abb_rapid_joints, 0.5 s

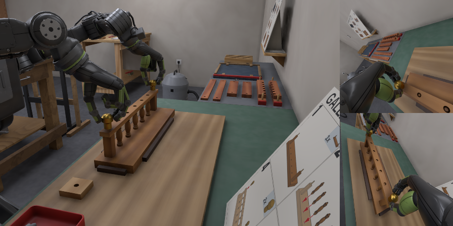R joints 121 47 -106 97 -79 58 -164, 530 -161 1005, 1 0 -100, 82 57 1, 25, tips 15 26 124, 24 67 125, 6 67 125, -10 40 66, -21 40 59. L joints 114 29 -99 87 74 -99 97, 567 177 1005, 1 0 -100, -73 -69 -1, 23, tips 14 -28 125, 24 -65 126, 6 -66 125, -10 -40 66, -21 -39 60. Torso joints 299. Base. Camera 763 -737 1243, -14 92 -36, 99 15 0
T_ROB_R: MoveAbsJ [121.0,46.8,-106.1,97.5,-78.7,58.1,-164.2], vmax, fine, tool0;
T_ROB_R: g_MoveTo 25.1;
T_ROB_R: Set_thumb [15.3,26.5,124.4];
T_ROB_R: Set_index [23.6,66.5,125.1];
T_ROB_R: Set_middle [6.5,66.6,124.9];
T_ROB_R: Set_ring [-9.8,40.0,66.0];
T_ROB_R: Set_little [-21.1,39.5,59.1];
T_ROB_L: MoveAbsJ [114.3,28.6,-99.1,87.3,73.5,-99.4,96.7], vmax, fine, tool0;
T_ROB_L: g_MoveTo 22.6;
T_ROB_L: Set_thumb [14.1,-27.7,124.7];
T_ROB_L: Set_index [23.7,-64.8,125.7];
T_ROB_L: Set_middle [6.5,-65.8,125.0];
T_ROB_L: Set_ring [-9.9,-40.2,66.1];
T_ROB_L: Set_little [-21.3,-39.1,59.6];
Set_torso [299.3];
Set_base [0.0,0.0,0.0];

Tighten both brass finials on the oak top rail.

T_ROB_R: MoveAbsJ [126.8,42.3,-112.2,102.8,-92.8,63.8,-126.2], vmax, fine, tool0;
T_ROB_R: g_MoveTo 3.1;
T_ROB_R: Set_thumb [21.2,73.2,100.3];
T_ROB_R: Set_index [20.1,41.4,115.1];
T_ROB_R: Set_middle [5.3,43.7,113.6];
T_ROB_R: Set_ring [-9.8,40.0,60.4];
T_ROB_R: Set_little [-20.7,40.0,55.7];
T_ROB_L: MoveAbsJ [113.5,36.6,-96.8,93.4,73.1,-86.2,75.3], vmax, fine, tool0;
T_ROB_L: g_MoveTo 3.0;
T_ROB_L: Set_thumb [18.8,-61.3,110.5];
T_ROB_L: Set_index [21.7,-48.3,119.6];
T_ROB_L: Set_middle [5.4,-52.1,118.8];
T_ROB_L: Set_ring [-9.9,-40.3,61.1];
T_ROB_L: Set_little [-20.1,-39.6,54.9];
Set_base [0.1,0.0,0.0];
